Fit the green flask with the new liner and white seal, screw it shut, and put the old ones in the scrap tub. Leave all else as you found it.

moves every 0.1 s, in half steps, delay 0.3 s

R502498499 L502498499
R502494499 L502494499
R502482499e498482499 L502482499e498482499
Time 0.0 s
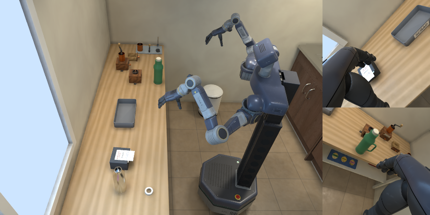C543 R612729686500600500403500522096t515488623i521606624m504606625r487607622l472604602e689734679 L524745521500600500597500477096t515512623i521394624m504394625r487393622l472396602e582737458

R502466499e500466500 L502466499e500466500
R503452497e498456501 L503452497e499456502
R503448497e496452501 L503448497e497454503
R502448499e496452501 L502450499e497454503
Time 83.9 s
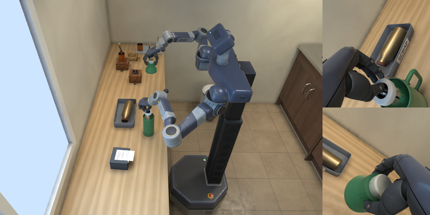C543 R491746637501600500400501505050t515515624i524580626m506580626r490543556l478542551e583708678 L486783552495600506578507438004t515464625i524444626m506444626r490459561l478460555e525737454

R499512408503438490500e425514493 L501494498t500508500i500491500m500491500r500500501l500500501
R502512407502436492500e420516488 L503474497502500501500t500516499i500485499m500485499r500500502l500501502e497478497
R502512407502436494500e418518481 L501452490505500497500t500521499i500480499m500479499l501502503e504474487
R502512407503436497500e412516473 L496456462516496488500t500525500i500475500m500476500r500500502l501501503e533494457
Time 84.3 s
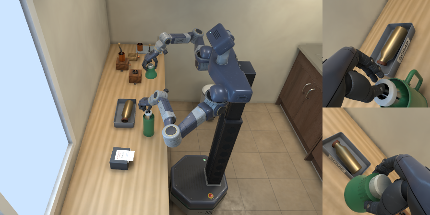C543 R491749622506600503405507469050t515515624i524580626m506580626r490543556l478542551e572711678 L486783552495600505580507440010t515467625i524441626m506441626r490459561l478460555e524737455

R502512405503434497500e410516466 L494474434529494479500t500525500i500474500m500474500r500500502e565518433
R503512403501434498500e412520458 L491490416539490474500t501521499i500477499m500476500r500500502e587542427
R504512405500436500500e416522453 L488498409543488473500t500515499i500486499r500500502l500500501e596558440
R503514409498436501500e420524446 L489506414544488471500i500493499e590566461
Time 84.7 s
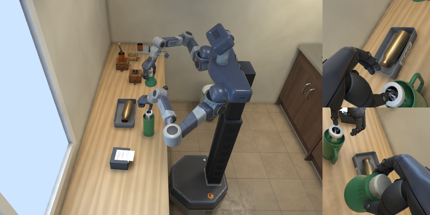C543 R491752602508599509432512428050t515515624i524580626m506580626r490543556l478542551e554714674 L485776549499599511581507442054t515488625i524419625m506419625r490459563l479461558e527734451

R502514411494434500500e422526438 L491514423544490471500e580570481
R502514413492436500500e424526433 L495528438543490473500m500499500
R502512413491436502500e428526423 L497542453545488473500e534544505
R502512413489436501500e432526416 L499558468544486475500e553586534
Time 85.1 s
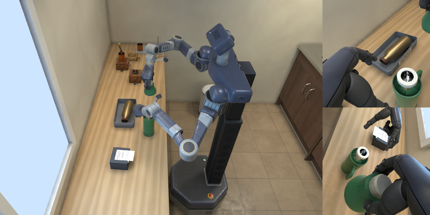C543 R491755581503599512476513404050t515515624i524580626m506580626r490543556l478542551e535718663 L483775531516589542587507451096t515510623i524395625m506395625r490459565l479461559e548745437

R501514415490436499500e438522410 L500572477544486477500e554608559
R502520428490440497500e450522411 L505580491544488477500e541588561
R501524444490448497500e464522423 L503574497539488480500e526566553
R502516471494468498500 L502554501529492487500e515544542
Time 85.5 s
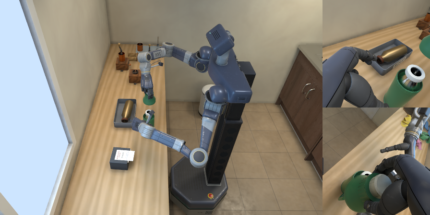C543 R491758561499600506525506403050t515515624i524580626m506580626r490543556l478542551e520724647 L482783521527566571592504461096t515511623i524395625m506395625r490459566l479461559e562762439

L503534503517496492500e505524526
L503516503507498496500e501510513
L503502503e497502503
Le496498499
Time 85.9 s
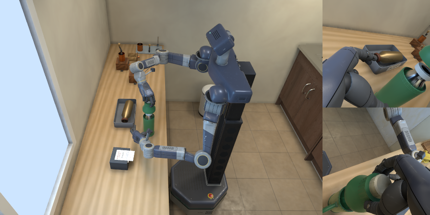C543 R491763548500600500559500419050t515515624i524580626m506580626r490543556l478542551e512728631 L482798520528538588595501470096t515511623i524395625m506395625r490459566l479461559e569778451

hold
hold
R502498501
R501498502 L503498503
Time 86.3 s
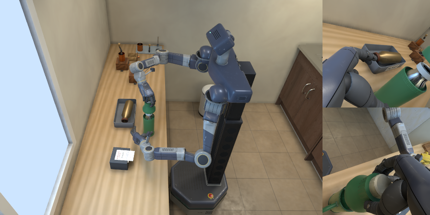C543 R491763549500600500559500419050t515515624i524580626m506580626r490543556l478542551e512728631 L482800520527534590596500471096t515511623i524395625m506395625r490459566l479461559e570779453

L503498505
hold
hold
hold
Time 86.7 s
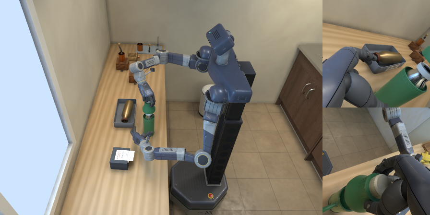C543 R491763549500600500559500419050t515515624i524580626m506580626r490543556l478542551e512728631 L482800520527534590596500471096t515511623i524395625m506395625r490459566l479461559e570779453

hold
R503498503
hold
L506502510
L509506519
L516512538
L522518556
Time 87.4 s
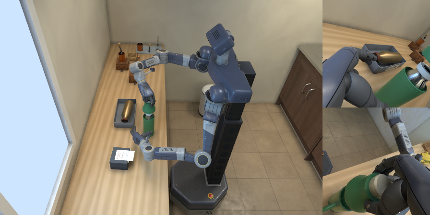C543 R491763549500600500559500419050t515515624i524580626m506580626r490543556l478542551e512728631 L482800520527534590596500471096t515511623i524395625m506395625r490459566l479461559e570779453

L522522560e507516519
L520520555e506512516
L517518551e503512518
L517516549e503512520
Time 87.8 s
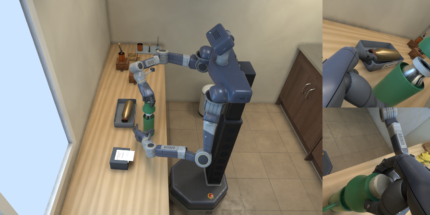C543 R491763549500600500559500419050t515515624i524580626m506580626r490543556l478542551e512728631 L485803530527534590596500471096t515511623i524395625m506395625r490459566l479461559e571782456

L517516544e503510518
L516514540e501510517
L512510530e501508513
L509506521e500504508
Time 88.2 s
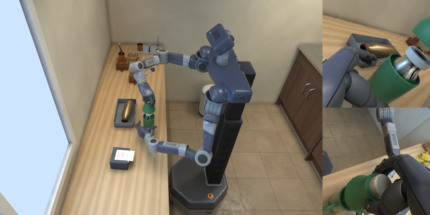C543 R491763549500600500559500419050t515515624i524580626m506580626r490543556l478542551e512728631 L489807541528534590596500471096t515511623i524395625m506395625r490459566l479461559e573785460

R502498501 L506502510
hold
hold
hold
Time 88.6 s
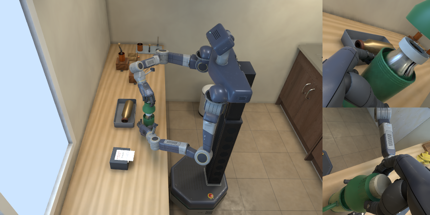C543 R491763549500600500559500419050t515515624i524580626m506580626r490543556l478542551e512728631 L491810547527534590596500471096t515511623i524395625m506395625r490459566l479461559e573786463

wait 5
R502506499500490500500 Lt500491501i500508501m500505500
R502514499498476499500
R502524499498460499500 L502500501t500492501i500506500m500505500
R502532499500448500500 Lt500494500i500504500m500505500
R502536499500442500500e485500444 Lt500494500i500505500m500505500
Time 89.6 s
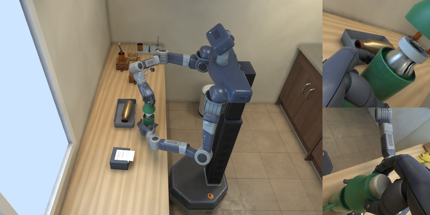C543 R491764549500600500561500421050t515515624i524580626m506580626r490543556l478542551e512728630 L491810547527534590596500471096t515509624i524397625m506396625r490459566l479461559e573786463

R502538499500442500500 Lt500495500i500505500m500505500
R502536501499448502500 Lt500494500i499500500m500505500
R504534501500456500500 Lt500494500i500499500m500505500
R503528503500472500500 Lt500499500m500505500
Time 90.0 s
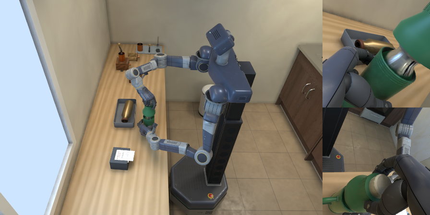C543 R491771549501600499586499448050t515515624i524580626m506580626r490543556l478542551e509730620 L491810547527534590596500471080t515499624i524405625m506403625r490459566l479461559e573787463

R503522503 Lt500492501i500505501m500504500
R503514503 Lt501476499i499513501m500512499r500500498l500500498
R504508501500504500500 Lt503460494i499520500m500518498r500500497l501500497
R504502501500522500500e505506520 Lt503456491i499522499m500521497
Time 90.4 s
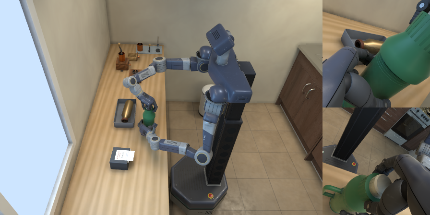C543 R491778548501600499598499478050t515515624i524580626m506580626r490543556l478542551e508732611 L491810547527534590596500471075t515496624i524405625m506407625r490459566l479461559e573787463

R504500501500546500500 Lt503456491r500500497l501499497
R503502503500574500500e519518574 Lr500500497
R503502503498594499500 Lm499521497l500500498
R503500503498602499500e539522598 Lr500500497l500500498
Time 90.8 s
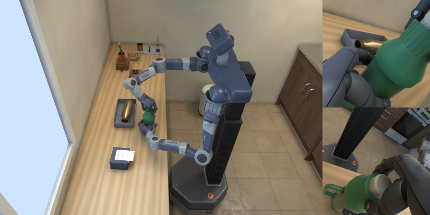C543 R491781549501600500596499472050t515515624i524580626m506580626r490543556l478542551e508733613 L491810547528534590596500471071t515494625i524408626m506408625r490459563l479461557e573786463

R504500501500604500500
R504502501499602502500 Lr500499497l500499498
R504500501499598502500e537494567
R504500501500590500500
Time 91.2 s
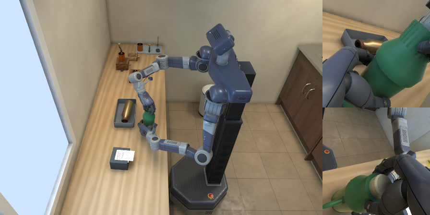C543 R491781549500600499559499419050t514515624i524580626m506580626r490543556l478542551e514738632 L491810547528534590596500471071t515494625i524408626m506408625r490459560l479460554e573786463

R504502501498582499500 Lr499499499l500499499
R504500501498580499500e508486515
R504500499500580500500
R504502499500580500500
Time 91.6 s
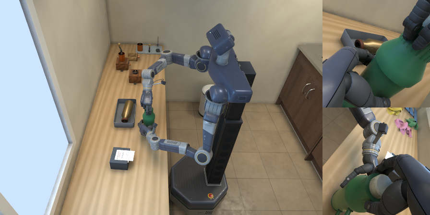C543 R491781549499600500490500401050t514515624i524580626m506580626r490543556l478542551e521737646 L491810547528534590596500471071t515494625i524408626m506408625r490459557l479460552e573786463

R504502499501584498500
R502502499501590498500
R502502499502596501500
R502502499502602501500e454510398
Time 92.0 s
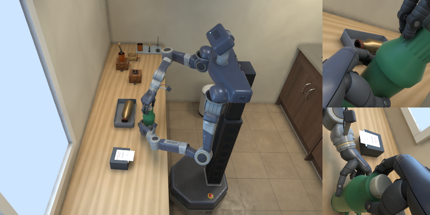C543 R491781549499600499435499424050t514516624i524580626m506581626r490543556l478542551e521734647 L491810547528534590596500471071t515494625i524408626m506408625r490458557l478459552e573787463

R502500499502604499500
R502502499502604499500e465492388
R504502501502582499500e475468414
R506500502502540499500
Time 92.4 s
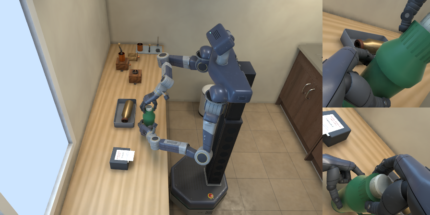C543 R491781548499600500401499485050t513516624i524580626m506581626r490543556l478542551e513737631 L491810547528534590596500471071t515494625i524408626m506408625r490458557l478459552e573787463

Rt506541486i497477495m501478494
hold
hold
Rt502522496i498488499m500489498e499492498
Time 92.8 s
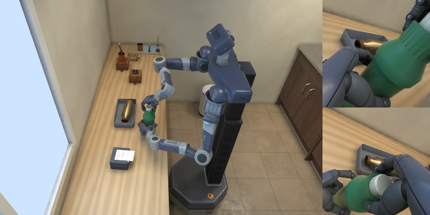C543 R491781548499600501408499540050t514516624i524580626m506581626r490543556l478542551e508734614 L491810547528534590596500471071t515494625i524408626m506408625r490458557l478459552e573786463

R504500501501502498500t499500500i500499500m499500500e497482495
R504500501501504498500t499499500i500501500m499501500e497484495
R504500501501496498500t499497500i500502500m500502500e498474501
R502500501500454494500t500497500i500503500m500503500e503454547
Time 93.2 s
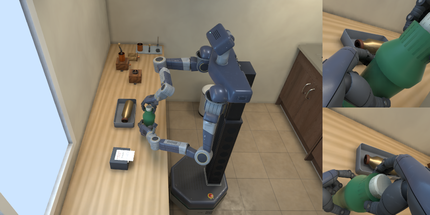C543 R491781548499600501409499540050t515515624i523580626m507581626r490543556l478542551e508733614 L491810547528534590596500471071t515494625i524408626m506408625r490458557l478459552e573787463

R501500502497412489500t500491500i500507500m500507500r500499502l500499501e517458592
R501500504498396487500t500490499i500510499m500511499r500500504l501497503
R501498502499394487500t501494500i500507500m500507500r500499504l500499504e534492593
R500496500502398492500i500501500m500500499l500499503e529476573
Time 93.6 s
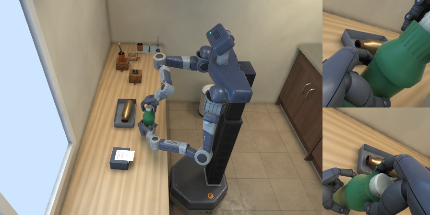C543 R491781548501600501404501528057t514512624i524584626m506584626r490543556l478542551e508726618 L491810547527534590596500471071t515494625i524408625m506408625r490458557l478459552e573786463

R501496498502402494500i500496500m500496500r500497504l500501504e524440546
R501498498502410494500t500501500r500498504l501499504e517428521
R500496500501416498500r500498504l501499504e512470516
R501496498500420500500m500499500r500500503
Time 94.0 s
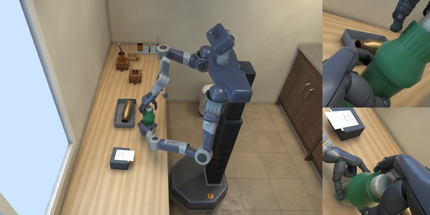C543 R492781548509599506413510452074t515504624i524592626m506593625r490542560l478540555e514721637 L491810547527534590596500471071t515494625i524408625m506408625r490458557l478459552e573786463

R500498500500418500500r500500503
R502500501498414499500r500501502e491552493
R504500501498410499500
R504498501496404501500r500501500
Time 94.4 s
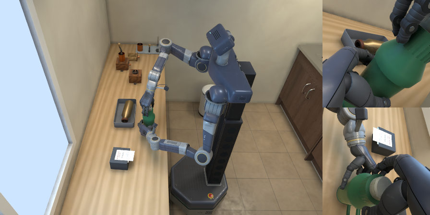C543 R491781548505599512460513409069t515505624i524589625m506589625r490539565l479539559e517715641 L491810547527534590596500471071t515494625i524408625m506408625r490458557l478459552e573787463

R504498501492396498500e479538450
R503500503493392496500
R501498502491390493500e470508415
R499498502493390490500
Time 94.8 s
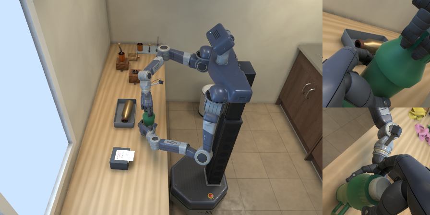C543 R491781548497599511526511404069t515505624i524589625m506589625r490540567l479539559e514726637 L491810547527534590596500471071t515494625i524408625m506408625r490458557l478459552e573786463

R499498502494402490500
R502500501497442495500
R501500502500480500500
hold
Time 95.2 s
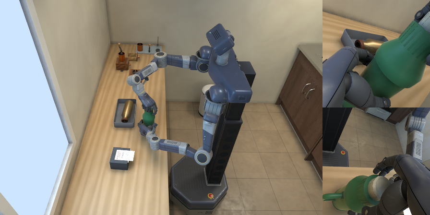C543 R491781548498600501589503454069t515505624i524589625m506589625r490541566l479539559e509729619 L491810547528534590596500471071t515494625i524408625m506408625r490458557l478459552e573787463

hold
hold
Rt500502500i500499500m500499500
R504498501500502500500t500506500i500495500m500495500
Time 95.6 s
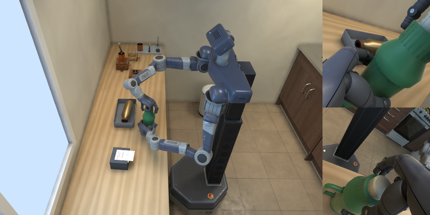C543 R491781548500600499598500479069t515505624i524589625m506589625r490541566l479539559e507729612 L491810547527534590596500471071t515494625i524408625m506408625r490458557l478459552e573787463

R504498501i500495500
R504500501500504500500t500506500i500495500m500495500
R502500501t500501500i500495500m500495500
R502498501500504500500i500495500m500495500
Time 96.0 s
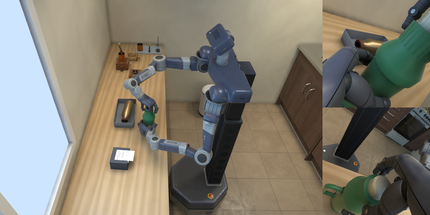C543 R491781548500600500598500478063t515508624i524586625m506586625r490541566l479539559e507729612 L491810547527534590596500471071t515494625i524408625m506408625r490458557l478459552e573787463

Ri500495500m500495500e500494500
R504500501500502500500i500495500m500495500
R503500503500504500500i500495500m500495500
Rt500509500i499497500m500497499r500500499
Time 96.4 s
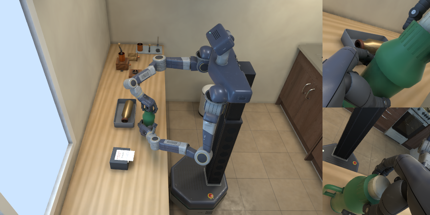C543 R491781548500600500597500476056t515509624i524580625m506580625r490541566l479539559e507729612 L491810547527534590596500471071t515494625i524408625m506408625r490458557l478459552e573787463

R501500502500510500500t502526496i499490498m500490497r500500497l500501498
R499500502502546501500t504541490i498483496m500483494l501500497
R501500502499586502500t504542489i498480496m499481494r500500497l501500497e518510584
R503500503499604502500t505543488i498478495m499478493r500500497l501500497
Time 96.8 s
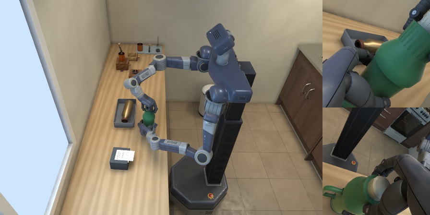C543 R491781548501600500596499473053t514510624i524577626m506578625r490541566l479539559e507729613 L491810547528534590596500471071t515493625i524408625m506408625r490458557l478459552e573786463

R503500503500606500500e537506598 L503498503
R503500503498606499500r500500497l500500498
R504500501499604502500i497478495r500500497l500500498e540480580
R504500501499592502500e530454556
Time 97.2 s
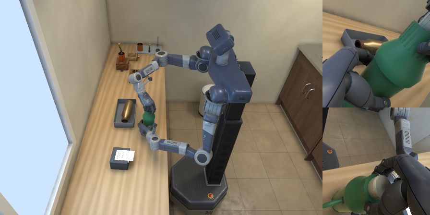C543 R491781548500600501562501421050t514512624i524577625m506577625r490540562l479539556e511731628 L491810547528534590596500471071t515493625i524408625m506408625r490458557l478459552e573787463

R502500501500580500500r499501497l500501498e516436532
R502500501500574500500
R504500501500568500500e503424497
R504500501500562500500t506543487r500501499l500501499e499418483
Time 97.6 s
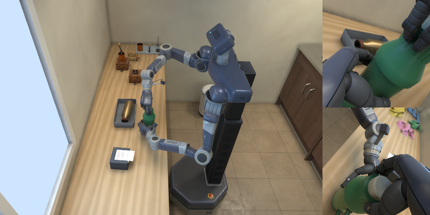C543 R491781548500600500493500400050t514512624i524577625m506577625r491540559l479539553e519726645 L491810547528534590596500471071t514493625i524408625m506408625r490458557l478459552e573786463

R504500501500560500500
R506502502502564501500
R506502502502570501500r500501499l500501499
R504500501502576501500e472504453
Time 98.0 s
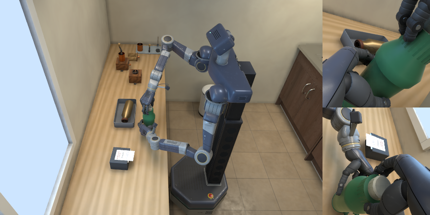C543 R491781548501600500446500416050t514512624i524577625m506577625r490542557l478541552e520709645 L491810547528534590596500471071t515493625i524408625m506408625r490458557l478459552e573786463

R502502501502586501500
R502502499502598501500e458512405
R504500499502608501500e460510391
R504500499502610499500
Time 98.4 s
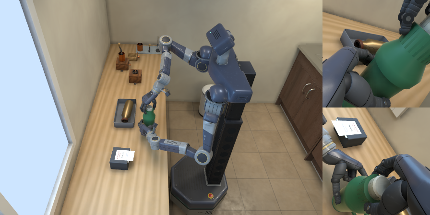C543 R491781549500600499410500457050t514512624i524577625m506577625r490542556l478542551e516707638 L491810547528534590596500471071t514494625i524408625m506408625r490458557l478459552e573786463

R506500500502582499500e480522415
R506500500502536501500 Lt504457490i498523499r500499499
hold
hold
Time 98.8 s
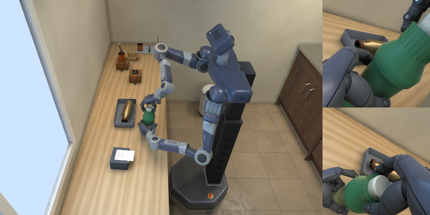C543 R491781548500600499405500532050t514513624i524577625m505577625r490542556l478542551e509710617 L491810547528534590596500471071t514494625i524408625m506408625r490458557l478459552e573787463

Rt506541489i497478495m500480494
R504500499501502498500t503520497i498489498m500490498
Rt499500500i501500500m500499500
R504500499502502499500t499498500i500501500m500501500
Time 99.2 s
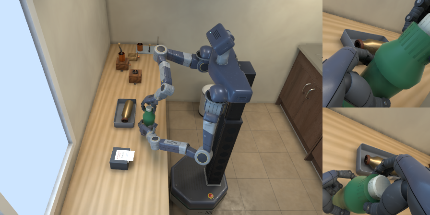C543 R491781549499600500408499540050t515513624i524577625m506577625r490542556l478542551e508711613 L491810547527534590596500471071t514494624i524408625m506408625r490457556l478459551e573786463

R506500500501496498500t499497500i500502500m500502500
R504500501500454494500t500497500i500503500m500503500e508490544
R502500501499410489500t500493500i500508500m500508500r500499502l500499502
R501500502499394487500t500493500i500511500m501512500r500499504l500499503e529490602
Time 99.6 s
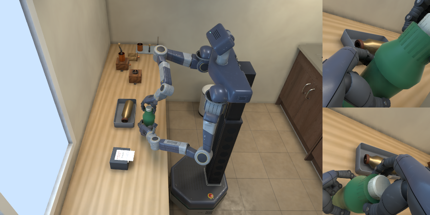C543 R491781548500600500409500542054t515510624i524580625m506580625r490542556l478542551e508712612 L491810547527534590596500471071t515494624i524408625m506408625r490457556l478459551e573786463

R501498502499394487500t500496500i499508500r500497505l501498506e534484586
R502496501502402492500t500499500i499502500m501502500r500499506l500499504e530484569
R501498498502412494500t500501500i500498500
R501498498502418494500i500498500m500497500r500501503l500500502
